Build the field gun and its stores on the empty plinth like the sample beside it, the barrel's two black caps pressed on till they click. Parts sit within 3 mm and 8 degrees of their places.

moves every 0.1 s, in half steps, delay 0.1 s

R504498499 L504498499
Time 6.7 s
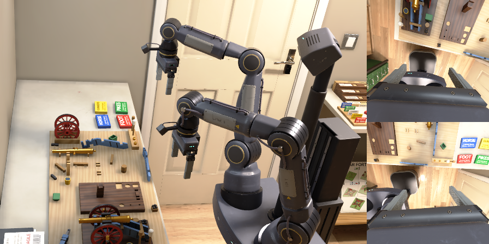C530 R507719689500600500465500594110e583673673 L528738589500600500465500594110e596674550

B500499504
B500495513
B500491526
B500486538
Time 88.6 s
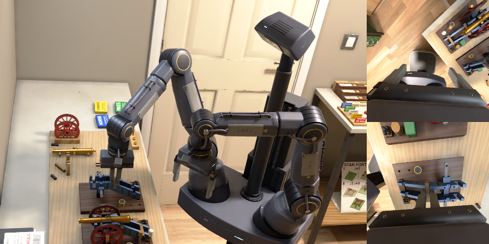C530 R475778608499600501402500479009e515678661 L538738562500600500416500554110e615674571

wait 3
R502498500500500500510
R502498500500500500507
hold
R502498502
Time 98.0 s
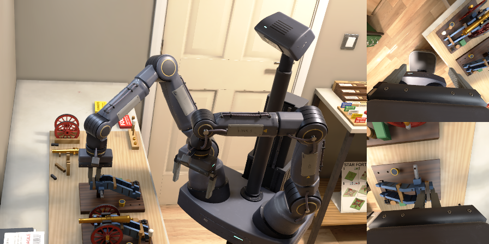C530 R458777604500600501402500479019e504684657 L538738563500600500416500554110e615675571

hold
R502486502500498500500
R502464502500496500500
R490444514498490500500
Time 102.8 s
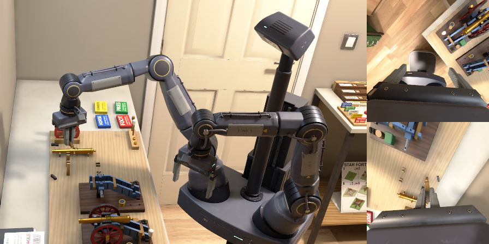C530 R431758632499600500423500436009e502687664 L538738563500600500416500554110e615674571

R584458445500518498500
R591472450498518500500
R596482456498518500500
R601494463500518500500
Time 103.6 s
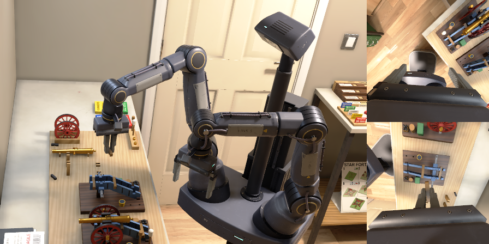C530 R470750614500600500408500460009e529674662 L538738563500600500416500554110e615675572

R582562494500518500500
R569576499500518500500
R551582500498516500500
R533578501498512500500
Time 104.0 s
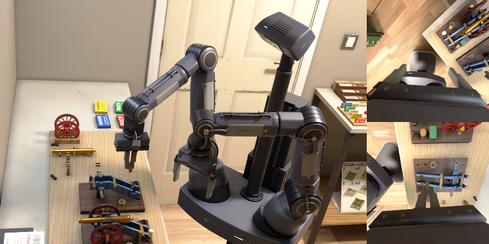C530 R488764612500600501404500473009e537672663 L538738562500600500416500554110e615675571

R518568501500506500500
R508550501500502500500
R504536501
R502518502
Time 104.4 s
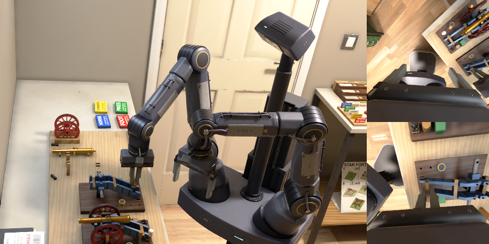C530 R492779612500600500402500478009e530673662 L537738562500600500416500554110e615675571

R502504502
hold
hold
R503500504
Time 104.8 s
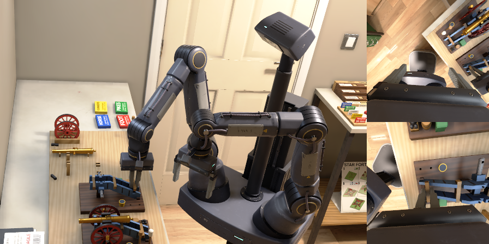C530 R492782612500600500402500479009e528674662 L538738563500600500416500554110e615674572

R501502504
R501506504
R502508502
R502508502
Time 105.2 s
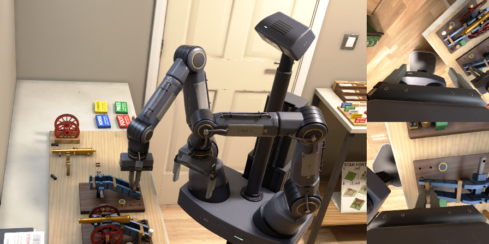C530 R492783613500600500402500479009e527674662 L538738562500600500416500554110e615675571

R502508502
R502510500
R502510500
R504508499
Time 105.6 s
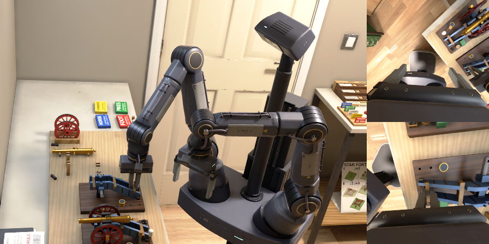C530 R492785613500600500402500478009e525675662 L538738562500600500416500554110e615675571

R504506499500500500500
hold
R502500498
R503500495
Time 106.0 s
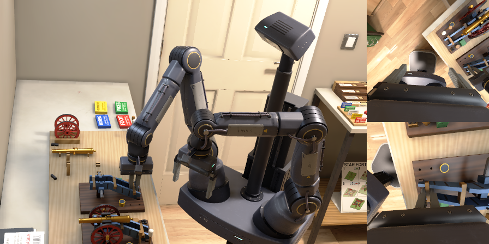C530 R492786612500600500402500478009e524675662 L538738563500600500416500554110e615674571

R503502495
hold
R502500500
R502502502
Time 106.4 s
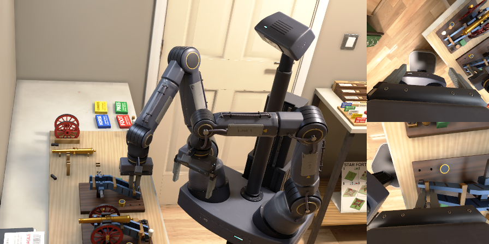C530 R492787612500600501402500478009e522676662 L537738563500600500416500554110e615675571

R503502504
hold
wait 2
R502498500500500500510
R502498500500500500507
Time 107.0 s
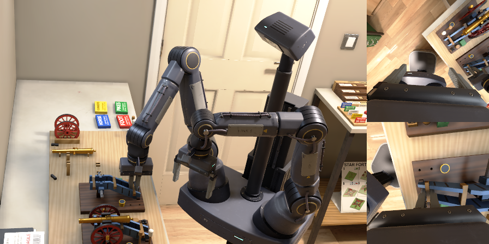C530 R492787612500600500402500478009e523676662 L538738563500600500416500554110e615675571

hold
R502498502
hold
hold
R502486500
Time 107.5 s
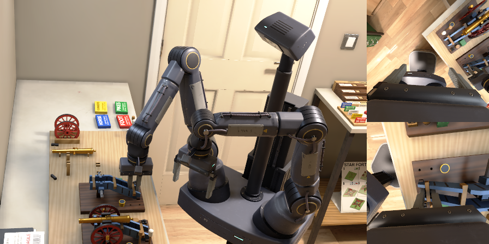C530 R492787612500600500402500478016e523676662 L538738563500600500416500554110e615675572

R502462500
R503444504500504500500
R501436508498510498500
R498446514494520499520e566484495
